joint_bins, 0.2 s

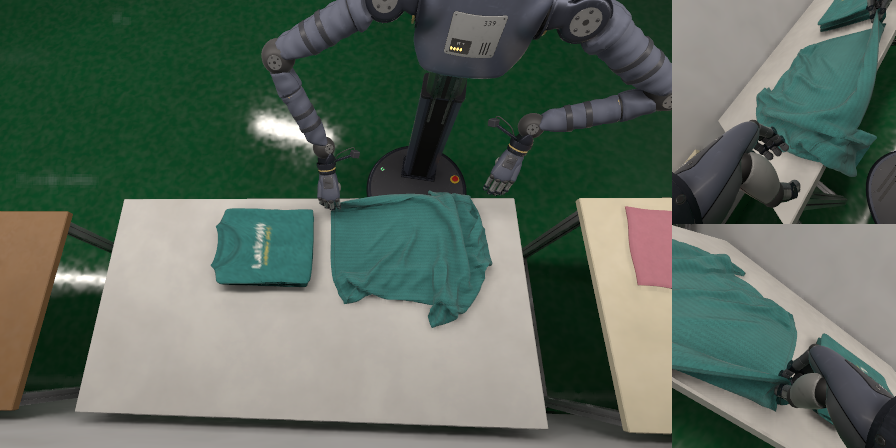R joints 34 63 -98 92 133 24 -52, 404 -318 852, 12 11 -99, 97 20 14, 0, tips 16 45 125, 21 56 127, 3 48 126, -13 47 122, -28 48 109. L joints 20 64 -90 129 -19 -55 83, 269 188 937, 0 -1 -100, -95 32 0, 45, tips 15 -16 124, 21 -77 125, 4 -77 125, -12 -77 122, -28 -79 109. Torso joints 924. Base. Camera 909 -145 2107, -32 -12 -94, -19 98 -6

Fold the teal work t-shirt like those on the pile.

128 128 128 128 128 128 128 0 128 128 128 128 128 128 128 128 128 128 128 128 128 128 128 129 122 136 128 140 110 136 120 128 128 128 128 128 128 128 128 128 128 128 128 128 128 128 128 128 128 128
